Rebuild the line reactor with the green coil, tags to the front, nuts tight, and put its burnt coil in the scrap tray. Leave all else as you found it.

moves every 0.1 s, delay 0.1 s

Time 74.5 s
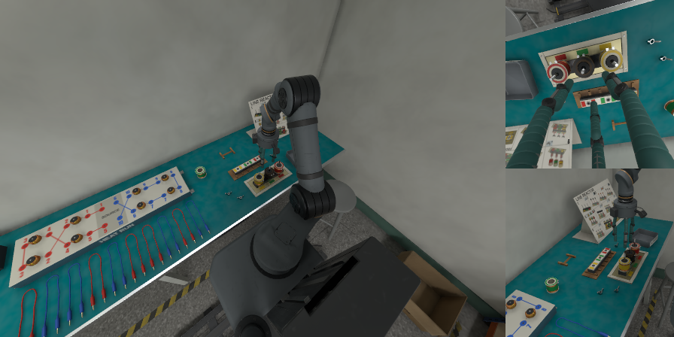C552 R516672394500600500458500409068e529557353

R505501497
hold
hold
R500500500
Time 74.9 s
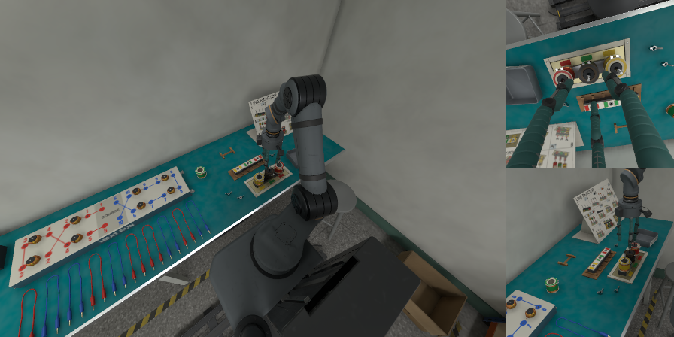C552 R519672392500600500458500409068e531557351

hold
hold
R502505497
R504512494
R504522494
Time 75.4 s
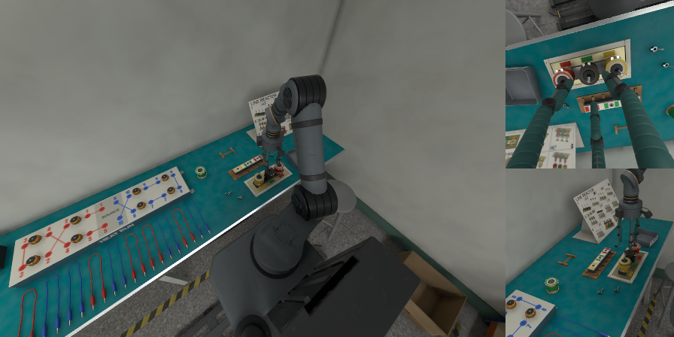C552 R520674391500600500458500409068e531557352

R503529496
R501528498
R500521500
R500515500
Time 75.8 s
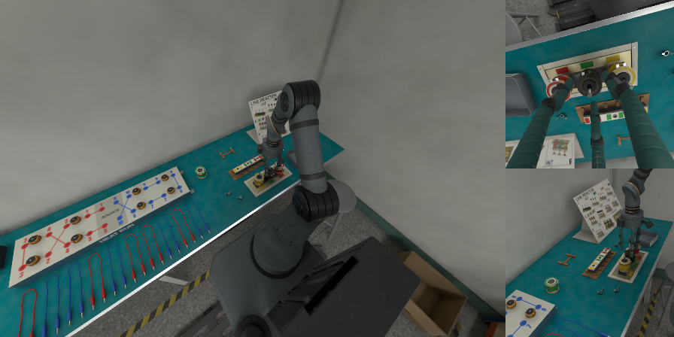C552 R521685390500600499458499409068e530562356

R500511500
R500506500
hold
hold
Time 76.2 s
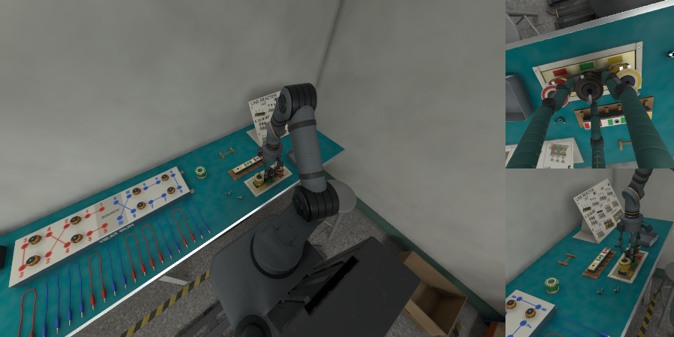C552 R521689390500600500458500409068e530566359

R500500500500500500460
R500500500500500500460
R500500500500500500460
R500500500500500500460
R500500500500500500490
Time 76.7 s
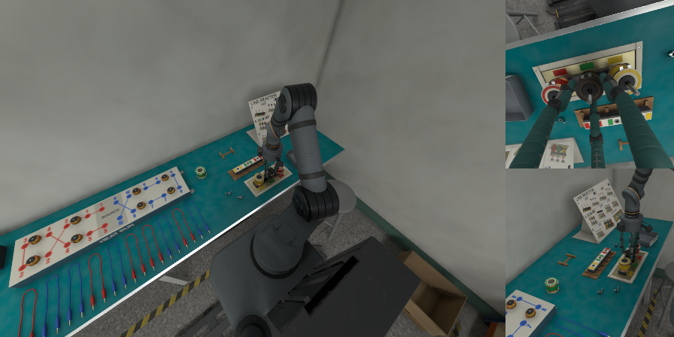C552 R521689390500600500458500409056e530565359

R500500500500500500490
R500499500500500500490
R500492500
R500483500
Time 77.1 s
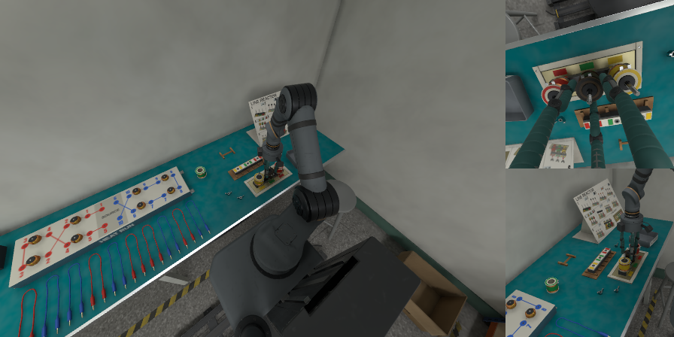C552 R521689390500600500458500409055e530565359

R500477500
R500473500
R500472500
R500473500
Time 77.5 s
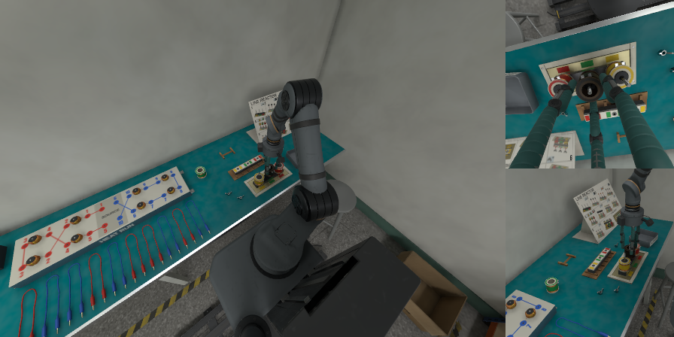C552 R521680390500600500458500409055e531560354

R500473500
R501474501
R508479505
R516486511
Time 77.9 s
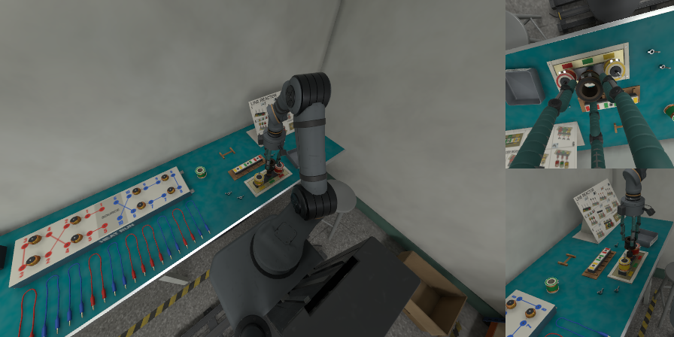C552 R521669390500600500458500409055e532554348

R527493520
R536497526
R540499529
R541500529
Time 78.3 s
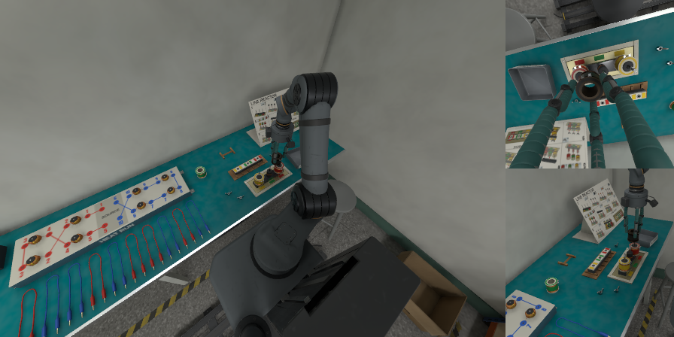C552 R532665398499600499458499409055e538555351

R541502529
R541503529e521521517
R541506529
R541508529
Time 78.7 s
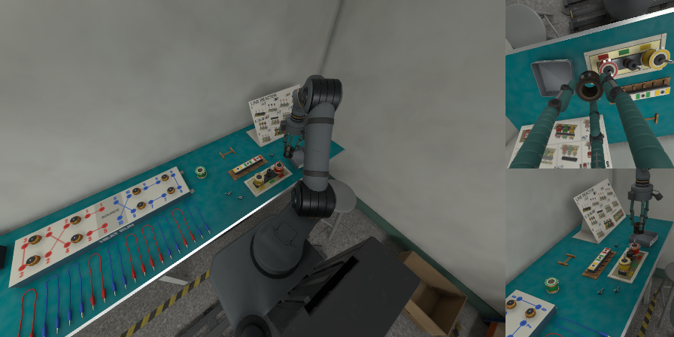C552 R550666410499600499458498409055e547563359

R539512529
R536518527
R530525522
R522528517
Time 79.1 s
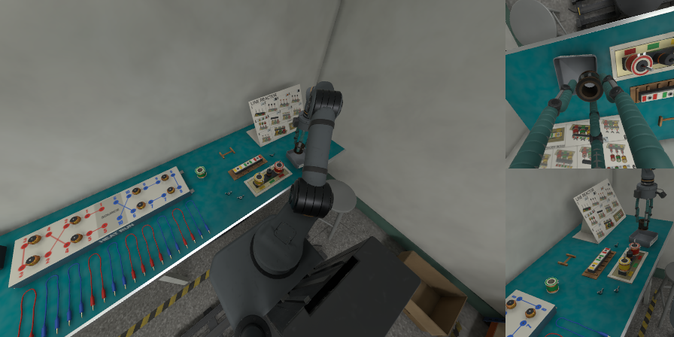C552 R566671422499600498458498409055e555576369

R512523510
R504515505
R500507501
hold
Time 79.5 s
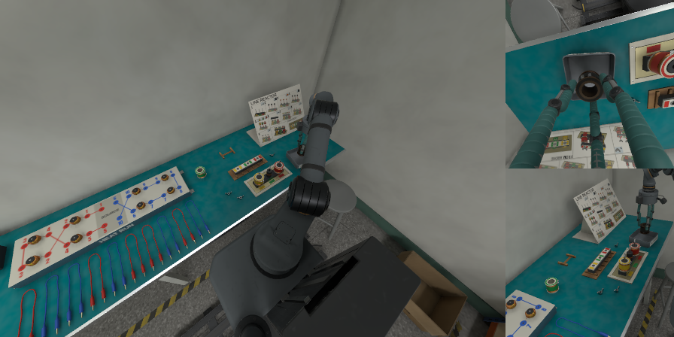C552 R573682427499600499458499409055e558587374

R500499500
hold
hold
hold
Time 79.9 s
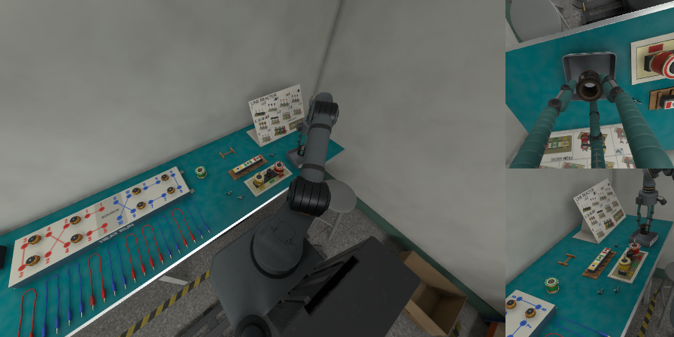C552 R573682427499600500458499409055e558587374

R499507500500500499500
R498516500
R498524501
R499525501
